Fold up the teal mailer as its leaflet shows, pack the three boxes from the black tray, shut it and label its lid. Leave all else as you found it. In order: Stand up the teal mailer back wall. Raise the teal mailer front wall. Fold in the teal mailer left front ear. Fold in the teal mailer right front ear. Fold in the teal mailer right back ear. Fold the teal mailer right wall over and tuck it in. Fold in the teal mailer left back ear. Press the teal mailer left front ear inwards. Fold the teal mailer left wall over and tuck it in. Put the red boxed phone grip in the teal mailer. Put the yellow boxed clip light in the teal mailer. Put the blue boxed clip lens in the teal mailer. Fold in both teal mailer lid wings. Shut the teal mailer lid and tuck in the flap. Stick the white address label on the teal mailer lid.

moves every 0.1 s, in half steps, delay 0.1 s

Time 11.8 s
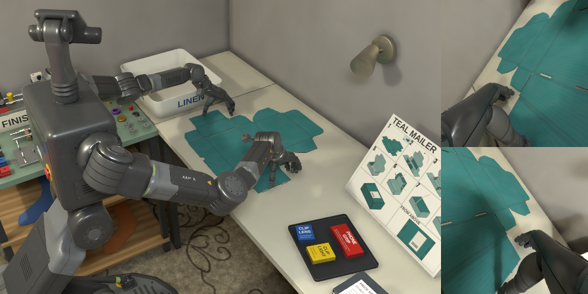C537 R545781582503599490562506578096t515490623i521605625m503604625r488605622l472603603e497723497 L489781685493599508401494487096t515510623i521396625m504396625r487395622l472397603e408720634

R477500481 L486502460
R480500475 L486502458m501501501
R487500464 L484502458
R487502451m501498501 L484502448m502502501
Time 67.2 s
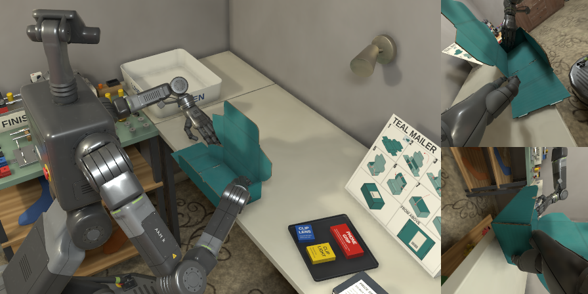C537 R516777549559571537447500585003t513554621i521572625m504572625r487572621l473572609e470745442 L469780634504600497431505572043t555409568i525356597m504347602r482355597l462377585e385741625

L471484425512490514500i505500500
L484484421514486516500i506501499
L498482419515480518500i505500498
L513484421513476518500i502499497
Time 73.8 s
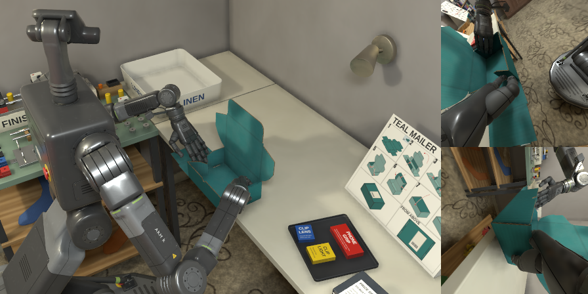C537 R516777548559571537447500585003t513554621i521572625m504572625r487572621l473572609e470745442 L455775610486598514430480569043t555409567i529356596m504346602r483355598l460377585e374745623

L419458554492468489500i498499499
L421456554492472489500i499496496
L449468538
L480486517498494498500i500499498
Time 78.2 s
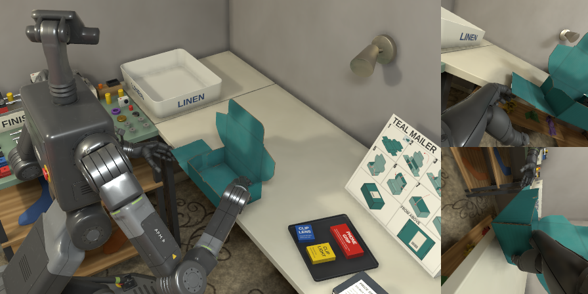C537 R517777548559571537447500585003t513554621i521572625m504572625r487572621l473572609e471745442 L442785611573541445438505422080t515501624i521406625m504405625r488405621l473408608e331753574

L509436507508540499500i500499501
L512442500508540497500
L516446496510540497500
L517448493510540497500
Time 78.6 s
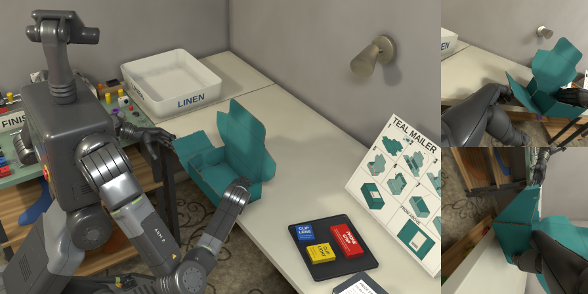C537 R517777548559571538447500585003t514554621i521572625m504572625r487572621l473572609e471745442 L442773612556544430419509441080t515501624i521406626m504405625r488405621l473408608e331750590

L522450487514538498500
Rt510542465i499476492m500485495l499500500 L529454476520534497500
L535462465528526498500
L540472454534516497500i501500499
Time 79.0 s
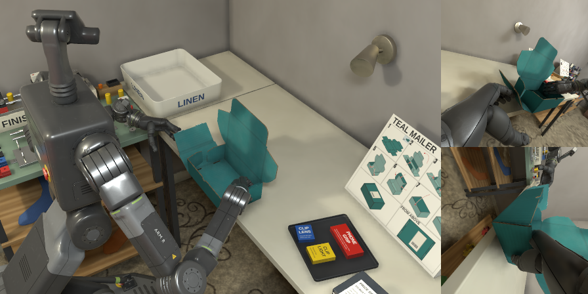C537 R517777548560571538447500585003t514554621i521572625m504572624r487571621l473571609e471745441 L445763609538550422408515464080t515501624i520405626m504405625r488405621l473408608e336748603

Rl500502500 L541482448538506494500
R497522505 L538488444539498492500
R497524505r500498500l500501500 L536492444539494492500
Rr500501501l500498500 L532496445539490492500i502499500
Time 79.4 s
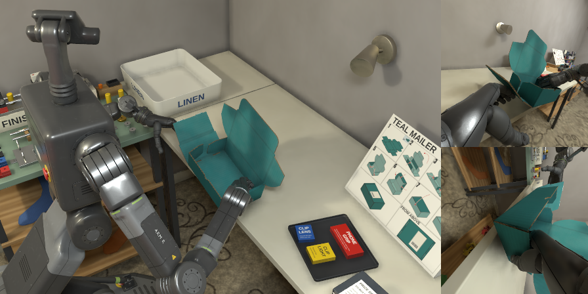C537 R517778548560570538447500585003t515552622i520572624m503570624r488567620l473572609e470745441 L452760600535566434406525475080t515501624i520407625m504405625r488405621l473408608e339748606

Rr500503501 L527500450537486491500i502499500
Rt509544463r500505501l500499500 L522504454533482489500
Rr500503501l500502500 L518506457531478489500
R494524503r500497499 L514510459531474489500
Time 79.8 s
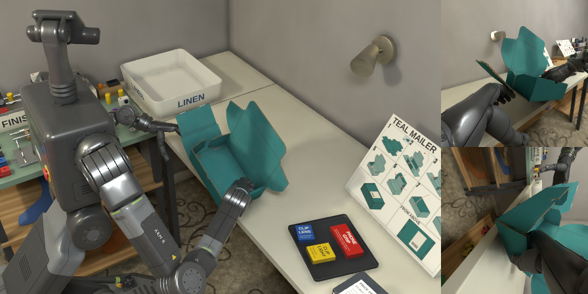C537 R517778548560570539446499584004t516552622i519573624m503569624r488569621l473571609e470745441 L457760591545578456411537474080t515501624i521406625m504405625r488405621l473408608e340752597

Rr500493498 L513512464531474491500
R493524505r500496499l500499500 L513518464530474496500e505516368
R493524505r500503501l500498500 L513520466530472500500e507506372
R493526505r500506502 L511520468529474502500i503499501e507496382
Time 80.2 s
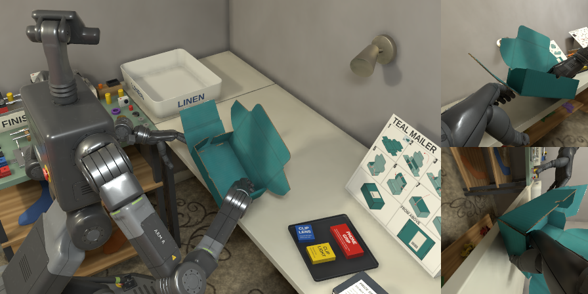C537 R518778548560569540446498584004t517552622i519573624m503569623r488565620l472573609e470744441 L460762585555581480418548468080t515501624i520406625m504405625r488405621l473408608e341758574

L507514479521484503500e504494421
Rr500499500l500502500 Li503500501e502496461
R495526505 Li501501500
Li499501500
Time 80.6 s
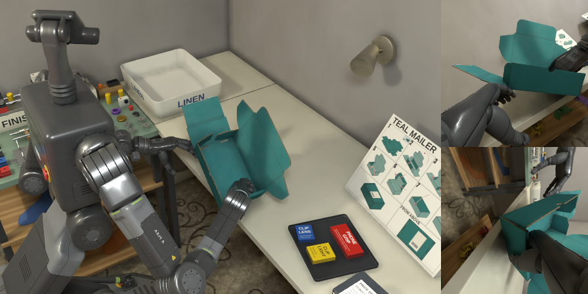C537 R517778548560569541446497584003t519553622i518574624m503569623r488570622l472571609e470744441 L461764581556583498422552464081t515501624i523404626m503406625r488405621l473408608e342757558

Rt505543464r500502500l500499500
Li499500500
R500520500494500501500 L487502492e478492501
R500506500498500500500r500496499 L460500476m501499501e441474501
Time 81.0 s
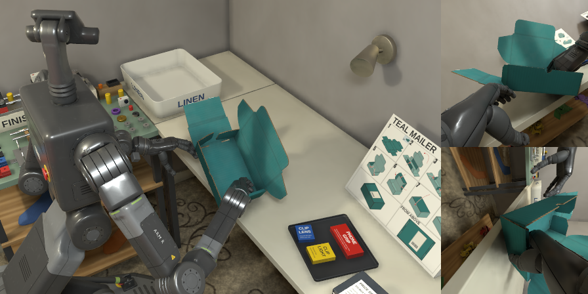C537 R517778548560569540446498584003t519553622i518574624m503569623r488570621l472572609e470745441 L461765581556583498422551464080t515501624i522405626m503406625r488405621l473407608e342757558

R502500502500500500500r500493498l500501500 L439504471496498499500e414458509
R504500499t506540466r500495499 L432510480488496498500m501500500e410452517
R502502500496500499500i501472492m501486495r500504501 L443520498479496497500m500501500e427458523
R502502500493500497500 L462524518473494496500e450470530
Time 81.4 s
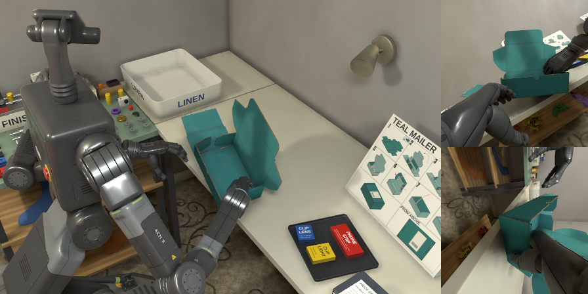C537 R517778549560569541446496584002t518556621i520575624m503570624r488566620l472572609e470745441 L451766576556583496423551462080t515501624i522405626m504405626r488405621l473407608e329751559

R503502504489498496500l500499500 L476526532469494494500e467480537
R503502504485496492500r500498500 L483528537469494494500e476484540
R503500504482496490500t505539467r500494499 L483528537469492496500e480486541
R503500504480496489500r500496499 L485528537471492496500e480484541
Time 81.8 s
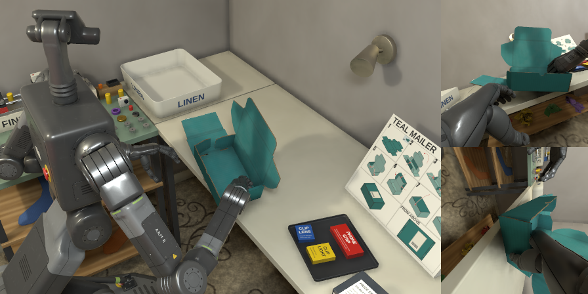C537 R517777549561569538445503583002t519556621i520575624m504570624r488570621l472572609e471745442 L445770580560578483426545450080t515501624i522405626m504406626r488405621l473407608e321746566

R503500504476496487500r500504500l500501500 L485528537469492496500e482484545
R503500506476496485500 L485528539469494494500e484484545
R501502506476496485500 L483528539469494494500e485484547
R501502506476494485500r500493499 L483528537471492496500e485482549
